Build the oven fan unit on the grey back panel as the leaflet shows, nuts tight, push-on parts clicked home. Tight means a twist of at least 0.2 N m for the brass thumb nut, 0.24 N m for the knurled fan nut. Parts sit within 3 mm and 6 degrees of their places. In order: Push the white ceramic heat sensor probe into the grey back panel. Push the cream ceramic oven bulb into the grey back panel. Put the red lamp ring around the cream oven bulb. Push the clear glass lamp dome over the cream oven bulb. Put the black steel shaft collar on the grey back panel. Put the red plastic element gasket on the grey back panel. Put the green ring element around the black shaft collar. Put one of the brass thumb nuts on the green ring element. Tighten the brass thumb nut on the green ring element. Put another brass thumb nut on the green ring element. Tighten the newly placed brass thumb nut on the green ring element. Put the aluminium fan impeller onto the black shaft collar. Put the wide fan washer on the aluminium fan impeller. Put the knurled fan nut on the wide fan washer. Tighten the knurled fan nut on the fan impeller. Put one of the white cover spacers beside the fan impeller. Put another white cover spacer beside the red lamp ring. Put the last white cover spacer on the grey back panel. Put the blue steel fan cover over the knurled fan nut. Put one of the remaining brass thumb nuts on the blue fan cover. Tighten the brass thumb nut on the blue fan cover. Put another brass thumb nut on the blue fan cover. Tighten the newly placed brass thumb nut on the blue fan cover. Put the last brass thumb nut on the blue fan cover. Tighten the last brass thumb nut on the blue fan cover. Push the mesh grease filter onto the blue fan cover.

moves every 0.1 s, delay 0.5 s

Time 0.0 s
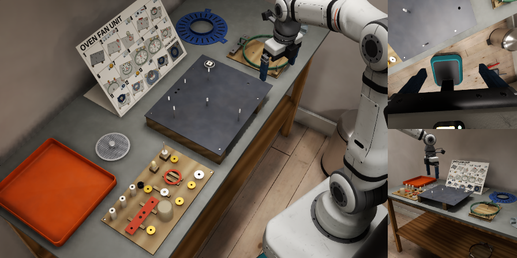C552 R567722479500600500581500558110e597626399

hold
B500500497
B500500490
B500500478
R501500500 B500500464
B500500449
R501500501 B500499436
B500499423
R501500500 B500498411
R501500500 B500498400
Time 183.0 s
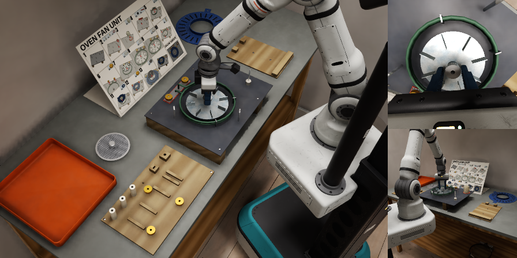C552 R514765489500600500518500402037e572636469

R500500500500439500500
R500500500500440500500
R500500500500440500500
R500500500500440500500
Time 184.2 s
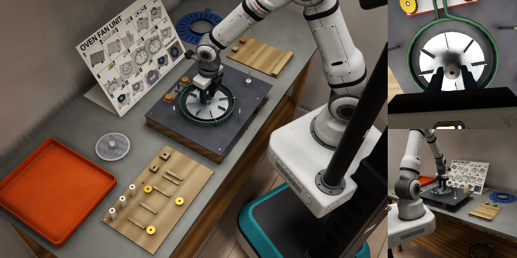C552 R515765489500600500545500589037e572636469

R500500500500439500500
R501500499500440500500
R500500499500440500500
R500499500500440500500
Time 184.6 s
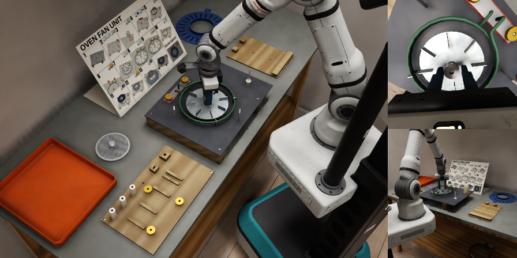C552 R515765489500600500464500593037e572636469

R500500500500439500500
R500500500500440500500
R500500500500440500500
R500500500500440500500
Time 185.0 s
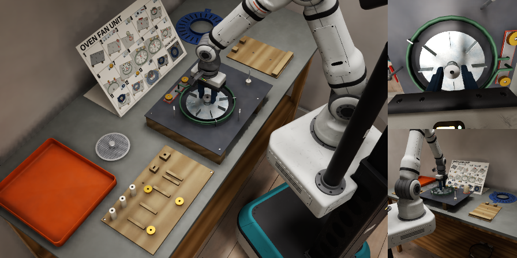C552 R515765489500600500403500526037e572636469

R501500500500443500500
R501500500500462500500
R500499500
hold
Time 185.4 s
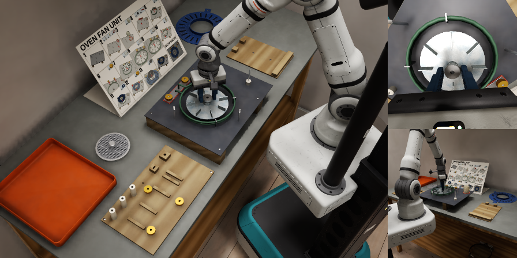C552 R514765489501600500411500455037e572636469

hold
hold
R500500500500500500463
R500500500500505500500
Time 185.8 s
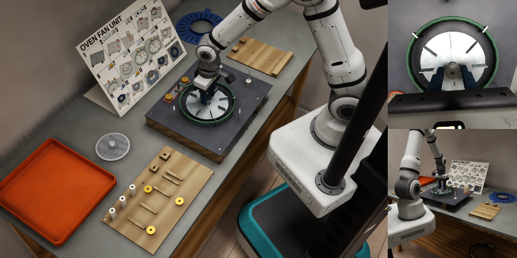C552 R515765489500600500447501415037e572636469

R500500500500524500500
R500500500500545501500
R500500501500558501500
R500500501500560500500
R500500500500560500500
R500500500500560500500
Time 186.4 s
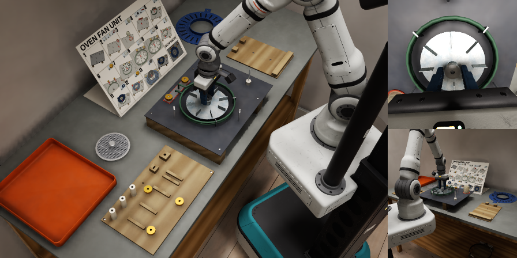C552 R515765489500600500442500418032e572636468

R500500500500561500500
R500500500500561500500
R500500500500561500500
R500500501500560500500
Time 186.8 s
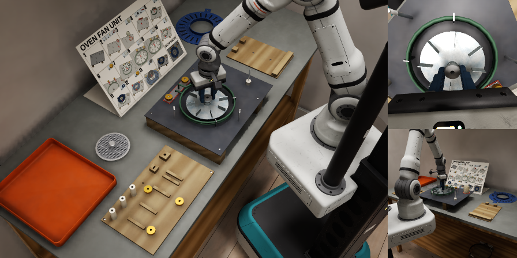C552 R515765489500600500402500481031e572636469

R500500501500560500500
R500500501500560500500
R500500501500561500500
R500499501500561500500
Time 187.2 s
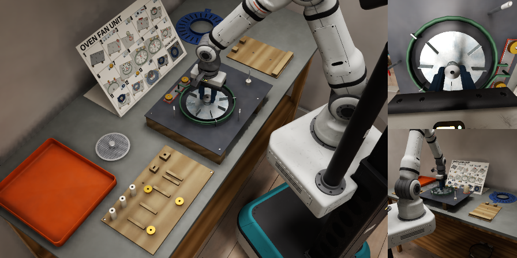C552 R515765489500600500427500569031e572636469

R500499501500561500500
R500499501500560500500
R500499501500560500500
R500499501500560500500
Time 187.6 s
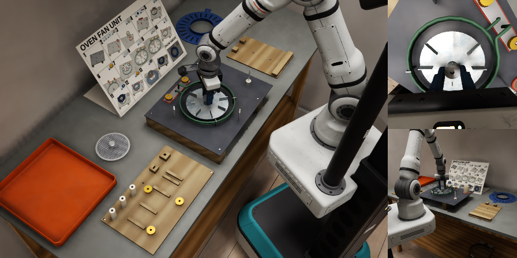C552 R515765489500600500491500600031e572636469

R500499501500561500500
R500499501500561500500
R500499501501561500500
R500499501501560500500
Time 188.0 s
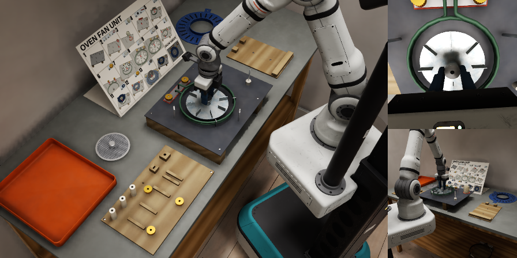C552 R515765489500600500568500573031e572636469

R500499501500560500500
R500499501500560500500
R500499501500561500500
R500499501500561500500
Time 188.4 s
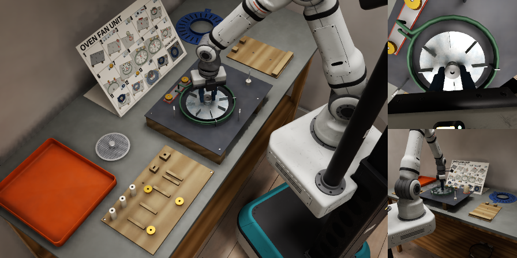C552 R515766489500600500600500499031e572636469

R500499501500560500500
R500499501500556500500
R500499501500537500500
R500499501500516500500
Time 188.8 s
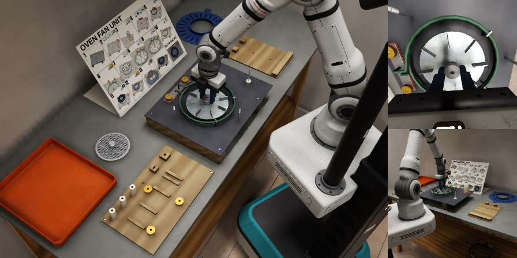C552 R515766489500600500567500425031e572636469

hold
hold
R500499501500499500510
R500499501500495500506
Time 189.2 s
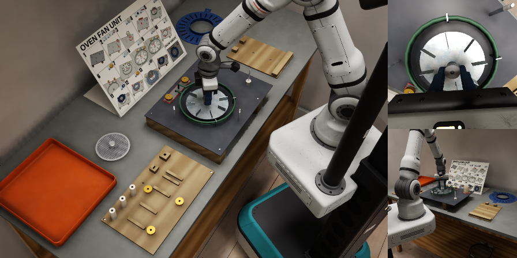C552 R515766489500600500493500400031e572636469

R500499501500476500500
R501499500500455500500
R501500499500442500500
R500500499500439500500
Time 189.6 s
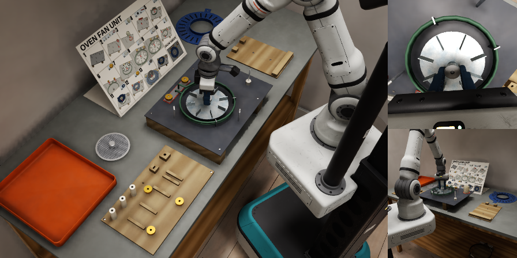C552 R515766489500600500487500401031e572636469

R500500500500439500500
R500500500500440500500
R500500500500440500500
R500500500500440500500
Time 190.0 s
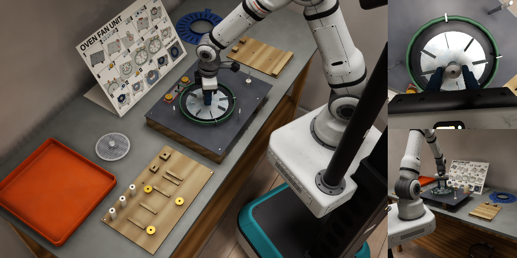C552 R515765489500600500527500404041e572636469

R500500500500439500500
R501500500500439500500
R500499500500440500500
R500499500500440500500
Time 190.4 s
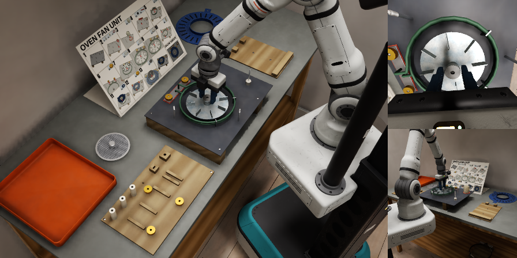C552 R515765489500600500590500456037e572636469

R500500500500440500500
R500500500500439500500
R500500500500439500500
R500500500500440500500
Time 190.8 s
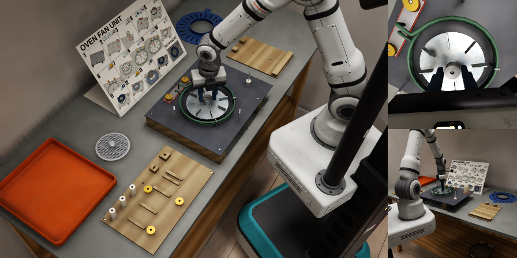C552 R515765489500600500593500537037e572636469

R500500500501440500500
R500500500501440500500
R500499500500439500500
R500500500500440500500
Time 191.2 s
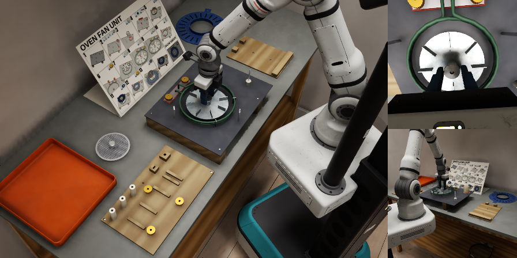C552 R515765489500600500535500594037e572636469

R500500500500440500500
R500500499500440500500
R500499500500439500500
R500500500500439500500
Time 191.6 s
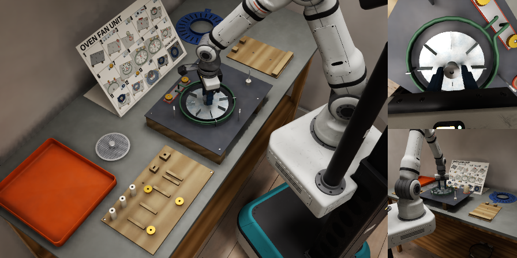C552 R515765489500600500445500584037e572636469

R500500500500440500500
R500500500500440500500
R500499500500440500500
R501500500500443500500
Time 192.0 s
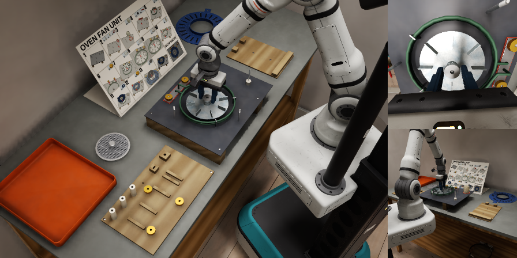C552 R515765489500600500403500526037e572636469

R500500500500463500500
R500500500500484500500
hold
hold
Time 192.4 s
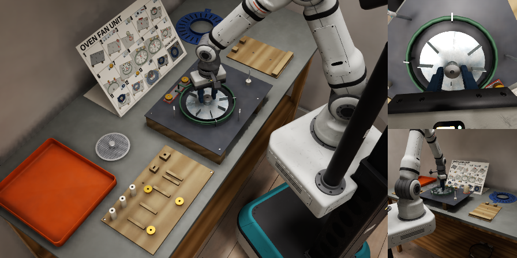C552 R515765489500600500422500438037e572636469

R500500500500501500463
R500500500500505500500
R500500500500524500500
R501500500500545500500
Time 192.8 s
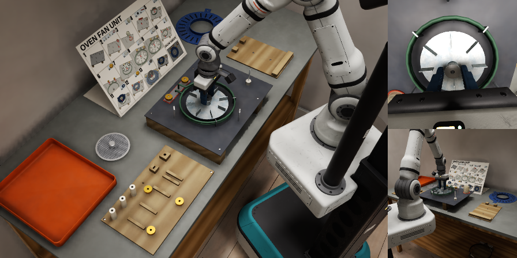C552 R515765489500600500447500415037e572636469

R501500500500558500500
R501499500500561500500
R501499500500561500500
R500499500500560500500
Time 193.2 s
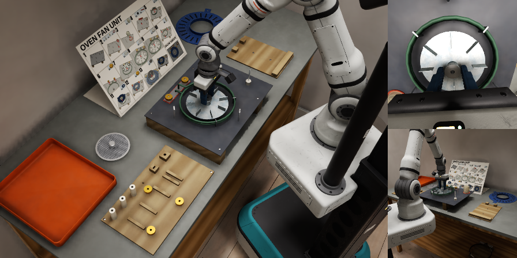C552 R514765489500600500443500418031e572636469

R500499500500560500500
R500499500500560500500
R500499500500561500500
R500499500500561500500
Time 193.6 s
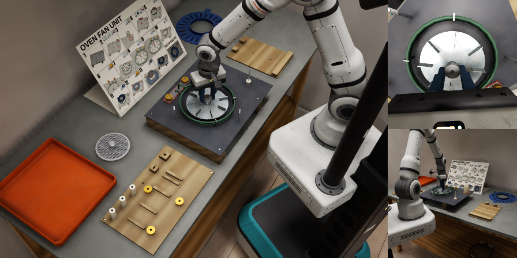C552 R515765489500600500402500482030e572636469

R500499500500561500500
R500499500500560500500
R499499500500560500500
R499499501500560500500
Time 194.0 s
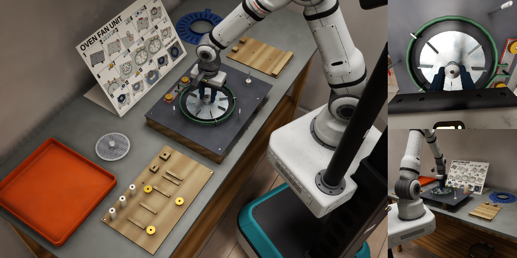C552 R515765489500600500420500560030e572636469

R500499501500561500500
R500499501501561500500
R500499501501560500500
R500499501500560500500
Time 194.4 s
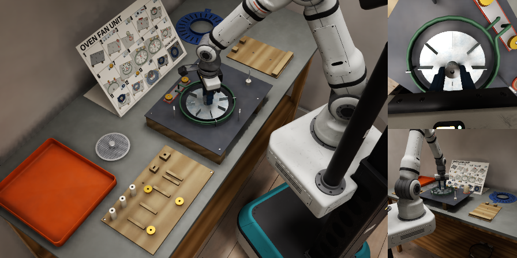C552 R515766489500600500491500600030e572636469

R500499501500560500500
R500499501500561499500
R500499501500561499500
R500499501500561500500
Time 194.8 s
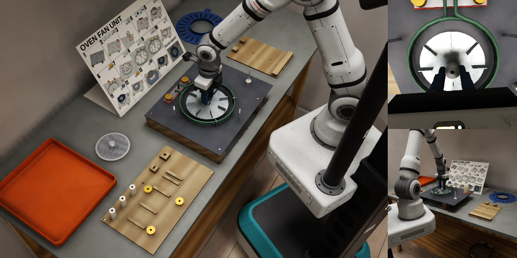C552 R515766489500600500575500566029e572636469

R500499501500560500500
R500499501500560500500
R500499501500560500500
R500499501500561500500
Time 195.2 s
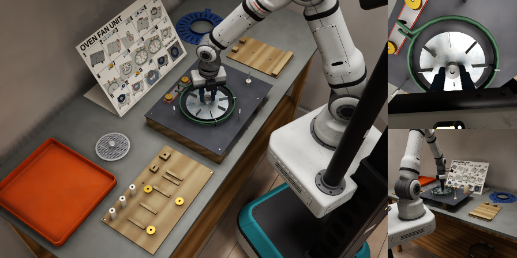C552 R515766489500600500600500499029e572636469

R500499501500561500500
R500499501500557500500
R500499501500537500500
hold
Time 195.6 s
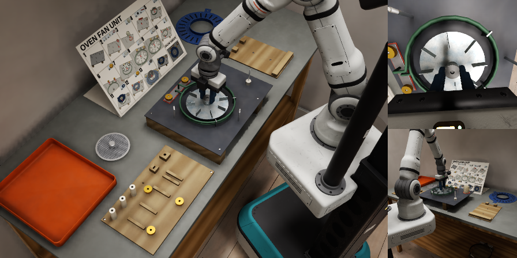C552 R515766489500600500566500425029e572636469

R500499501500503500500
hold
hold
hold
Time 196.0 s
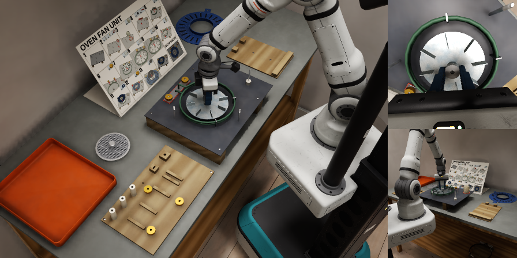C552 R515766489500600500493500400029e572636469

R500499501500499500510
R500499501500494500508
R500499501500475500500
R501499500500454499500
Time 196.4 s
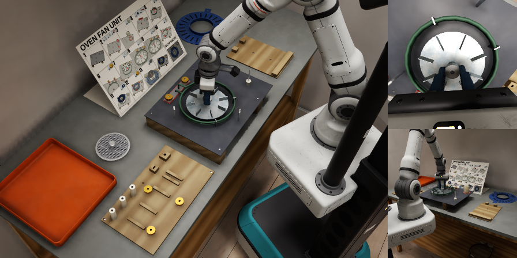C552 R515766489500600500486500401029e572636469

R500500499500442499500
R500500499500440500500
R500500500500440500500
R501499500500440500500
R500500500500439500500
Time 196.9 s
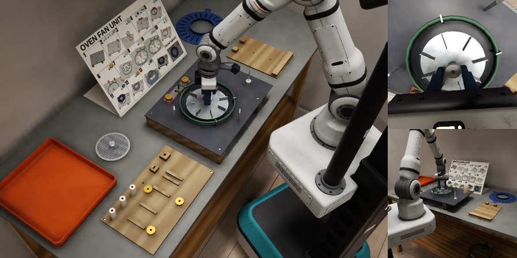C552 R515765489500600500528500404037e572636469

R500500500500439500500
R500500500500440500500
R500500500500440500500
R500500500500440500500
